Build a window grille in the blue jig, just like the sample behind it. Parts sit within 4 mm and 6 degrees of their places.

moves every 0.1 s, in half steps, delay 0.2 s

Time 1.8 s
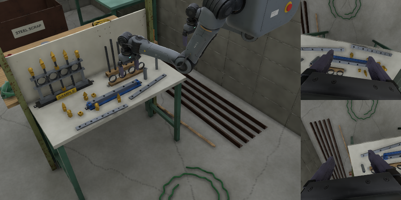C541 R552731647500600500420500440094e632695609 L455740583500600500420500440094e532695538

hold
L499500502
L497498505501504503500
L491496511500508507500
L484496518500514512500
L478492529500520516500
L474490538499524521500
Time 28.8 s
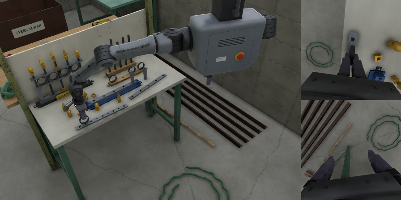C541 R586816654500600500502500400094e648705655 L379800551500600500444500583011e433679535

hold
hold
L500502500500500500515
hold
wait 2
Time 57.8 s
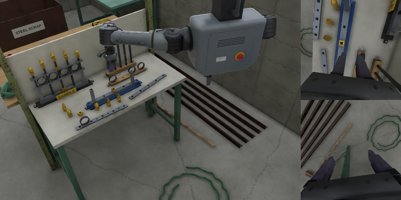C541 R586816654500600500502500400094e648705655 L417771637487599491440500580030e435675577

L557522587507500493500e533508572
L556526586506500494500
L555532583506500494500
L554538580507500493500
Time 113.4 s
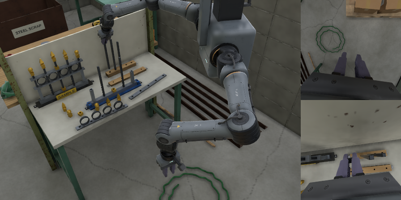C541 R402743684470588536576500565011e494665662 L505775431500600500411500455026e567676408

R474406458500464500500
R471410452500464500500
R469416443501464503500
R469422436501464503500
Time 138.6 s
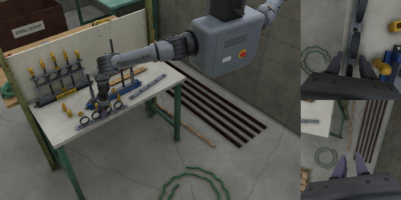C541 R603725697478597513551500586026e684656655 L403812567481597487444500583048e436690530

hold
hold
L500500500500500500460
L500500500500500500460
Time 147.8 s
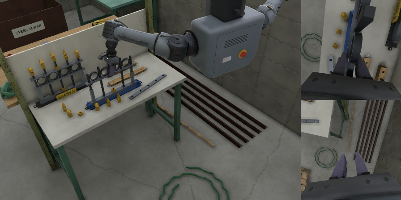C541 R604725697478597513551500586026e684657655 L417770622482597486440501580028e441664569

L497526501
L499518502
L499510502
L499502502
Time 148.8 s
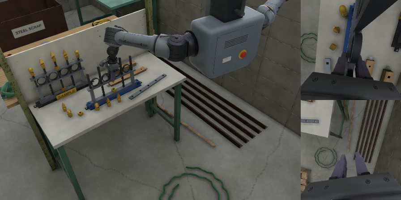C541 R604725697478597513551500586026e684657655 L417781622482597486440500580028e442673571

hold
hold
hold
hold
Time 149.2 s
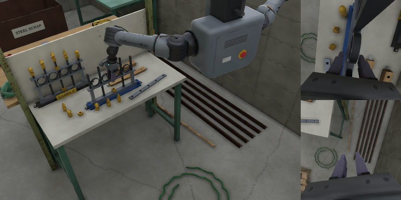C541 R604725697478597513551500586026e684657655 L416781622482597486440500580044e442673571

hold
hold
hold
hold
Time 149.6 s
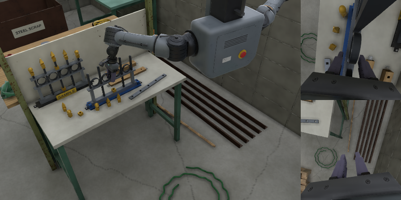C541 R604725697478597513551500586026e684657655 L416781622482597486440500580044e442673571

L503502499
hold
hold
hold
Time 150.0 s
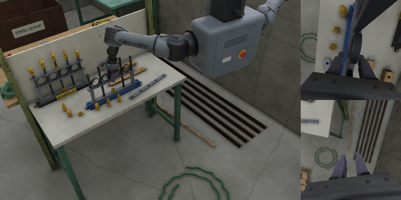C541 R604725697478597513551500586026e684657655 L417781622482597486440500580044e442673571

L500476500
L500450500
L497434501
L500432500
L504432498
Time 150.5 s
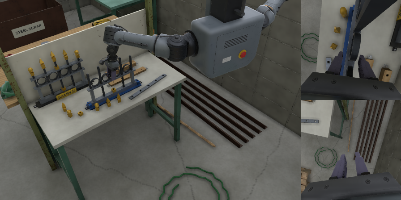C541 R604725697478597513551500586026e684657655 L417776622482597487441500580044e441671570

L512432491501498498504
L537438482503496495500
L562450472504494493500e490468452
L583472471504492493500e495466459
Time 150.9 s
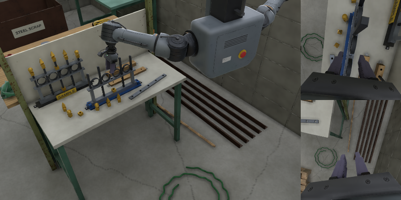C541 R604725697478597513551500586026e684657655 L418761621482598487440500580044e439663564

L598494478505492491500e496482472
L601518496505494491500e499502495
L596536516507494493500e501514517
L591548532505492491500e507522542
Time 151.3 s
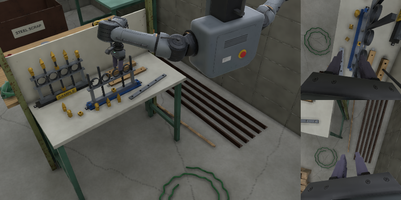C541 R604725697478597513551500586026e684657655 L435754615488599490436500577048e438658555

L583554544505492491500e512526557
L575560550507494493500e512542554
L570562554509494494500e514548553
L563566557507494493500e519546556
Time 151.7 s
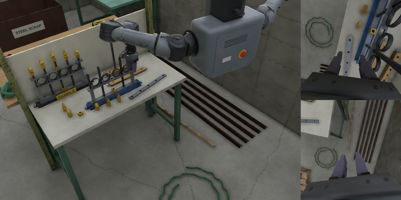C541 R604725697478597513551500586026e684657655 L455764621494600494432500573048e439662563

L558568559507494493500e525540560
L551574555505496496500
L542580549
L533588541
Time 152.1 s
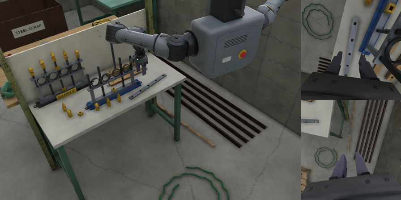C541 R604725697478597513551500586026e684657655 L470778633499600499429500570048e444672576

L522590530
L511580516
L504560505e520534517
L499532502
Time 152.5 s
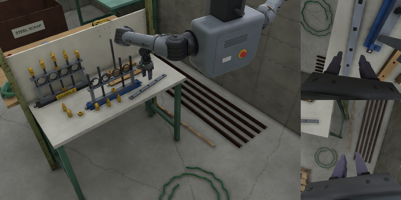C541 R604725697478597513551500586026e684657655 L478798643500600499428500570048e453685588

hold
L498500499
hold
L500502500
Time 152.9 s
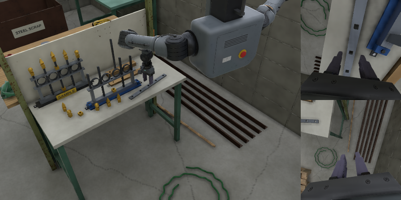C541 R604725697478597513551500586026e684657655 L478806644500600500428500570048e456690591

L500512500
L500526500
L500534500
L502536501
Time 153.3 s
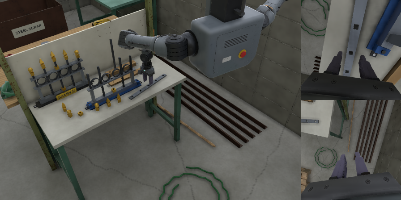C541 R604725697478597513551500586026e684657655 L478807643500600500428500570048e456690591

L502530501
L500520500
L497510501
hold
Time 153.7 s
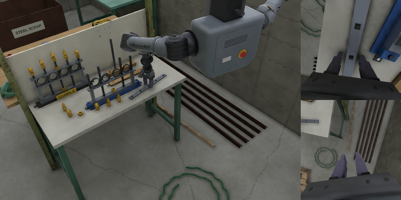C541 R604725697478597513551500586026e684657655 L478814644500600500428500570048e459695592

hold
L500500500501500498460
L500500500501500498460
L501500498500500500460
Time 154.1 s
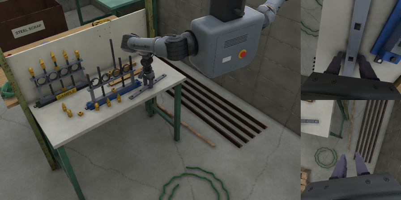C541 R604725697478597513551500586026e684657655 L478816644500600500428500570048e459696592

hold
L500500500500500500462
hold
hold
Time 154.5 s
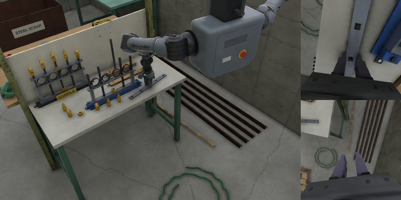C541 R604725697478597513551500586026e684657655 L478816644500600500428500570028e459696592

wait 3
L500476500
L498450499
L495418501e474442489
L489394498
L484386492
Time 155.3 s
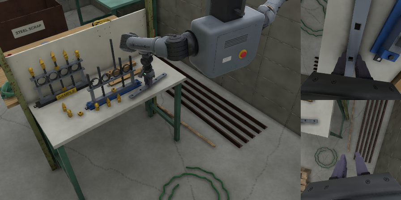C541 R604725697478597513551500586026e684657655 L478811643500600500428500570028e457693591

L479388485500504500500
L473392479500506500500
Re500502500 L468394476500506500500e472434454
L462396474500504500500e473436448
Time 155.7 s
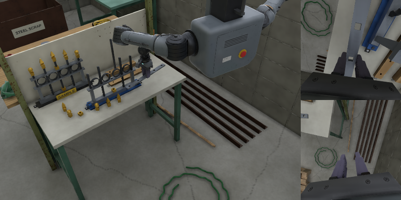C541 R604725697478597513551500586026e684657655 L475788641500600500429500571028e449679584

L457398474500504500500e477444446
L452400475500506500500e479448443
L446402477498506499500e484452446
L440406480498506499500e490454452
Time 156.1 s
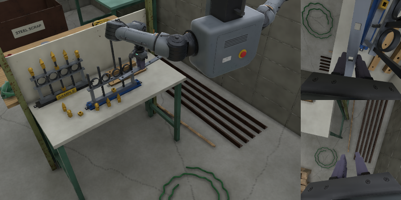C541 R604725697478597513551500586026e684657655 L467766635500600501432500573028e443665573

L432410484500506500500e497444458
L421420487500504500500e500450462
L412432486500504500500e499468467
L404452481499504502500e498482473
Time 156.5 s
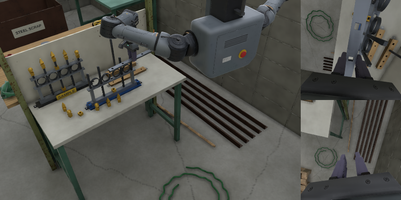C541 R604725697478597513551500586026e684657655 L454746630501600500436500577028e440655562

L398468480501504503500e497490477
L399490478502504501500e496500484
L407508476500502500500e495510492
L435524484e496514502
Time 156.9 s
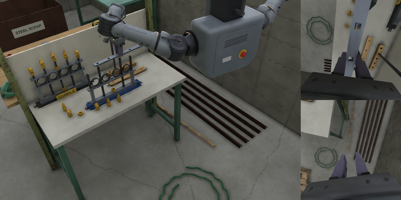C541 R604725697478597513551500586026e684657655 L433736627501600500439500579028e440650556

L465532492e497514505
L487520499
L496504500
hold
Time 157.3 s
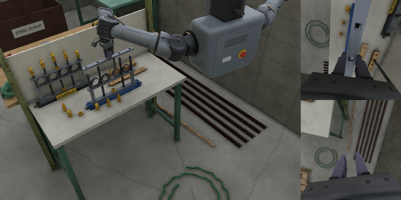C541 R604725697478597513551500586026e684657655 L419741623501600500440501580028e439653555

hold
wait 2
L499494502
L498494503
hold
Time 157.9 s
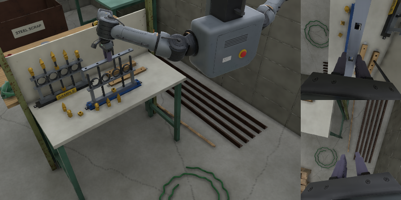C541 R604725697478597513551500586026e684657655 L418742623501600500440500580028e439653555

hold
hold
L500504500
L500512500
L500514500
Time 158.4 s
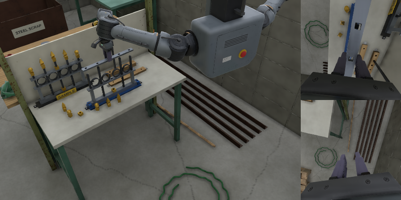C541 R604725697478597513551500586026e684657655 L418742623501600500440500580028e439654555

L499512502
L497512501
L497512501500502500500
L500506500
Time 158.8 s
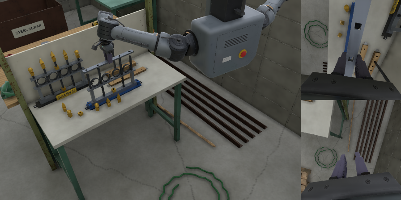C541 R604725697478597513551500586026e684657655 L418746623501600500440500580028e438655556

L500498500
hold
hold
hold
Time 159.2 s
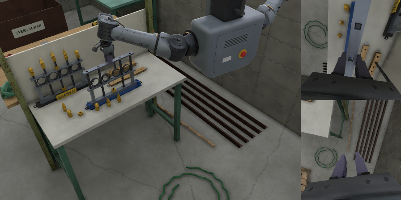C541 R604725697478597513551500586026e684657655 L418748623501600500441500581028e438656556

L497504501
L497512501
L498516499
L499514502
L499508502
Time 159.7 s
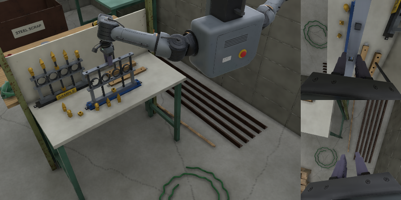C541 R604725697478597513551500586026e684657655 L418750623501600500441501580028e438657556

hold
hold
hold
hold
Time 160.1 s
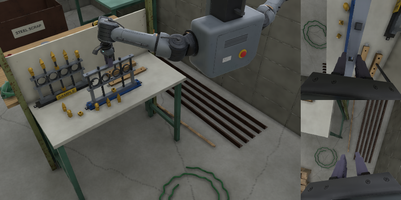C541 R604725697478597513551500586026e684657655 L418753623501600500441500580028e438658557

L498510499
L498528499
L500538500
L499536502
L497526501e498524503
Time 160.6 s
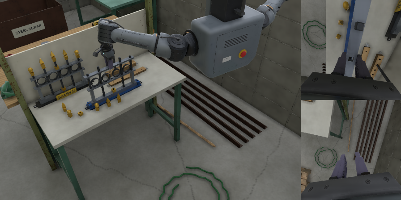C541 R604725697478597513551500586026e684657655 L418758623501600500441501580028e438660557

L498514499e499516502
L498504499
hold
L499496502
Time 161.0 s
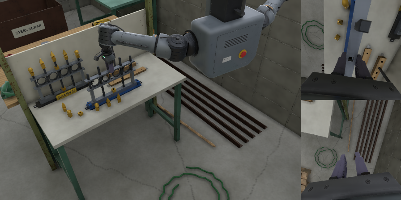C541 R604725697478597513551500586026e684657655 L418764623501600500441500580028e437665558

hold
hold
hold
L500500500500500500516
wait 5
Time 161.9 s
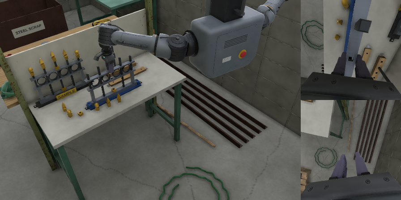C541 R604725697478597513551500586026e684657655 L418764623501600500441500580030e437665558

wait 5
L499500497
hold
L500500500
hold
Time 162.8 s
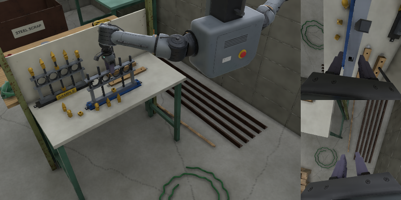C541 R604725697478597513551500586026e684657655 L418764623501600500441500580044e437665558

L500498500
L500480500499504502500
L499460502498510503486
L499444506497520505500
L501438510495530509500
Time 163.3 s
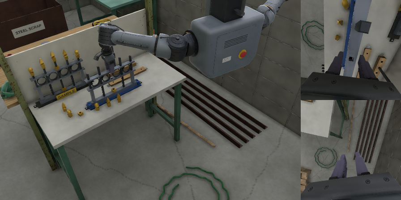C541 R604725697478597513551500586026e684657655 L418762623500600500442500581044e437664558

L505438519495534509500
L505442526495534509500
L504444535496534510500
L505448541495534511500
